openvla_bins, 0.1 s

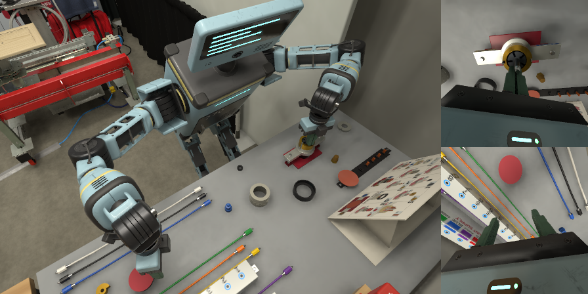R -160 290 682, 4 64 77, -15 -76 64, 70. L 348 -21 1016, 4 64 77, 96 -23 15, 2. Base. Camera 884, -4 -64 -77

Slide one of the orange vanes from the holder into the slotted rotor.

128 128 128 128 128 128 162 129 128 128 128 128 128 1 128 128 128
